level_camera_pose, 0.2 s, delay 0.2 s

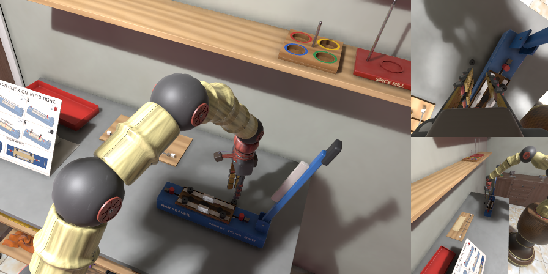R 193 958 779, 0 100 0, 14 0 -99, 33. Base. Camera 1081, 6 68 73, 100 -9 0
R548740445500600500514500401033 B500500500

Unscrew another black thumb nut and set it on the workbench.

R543739435500600500427500432033
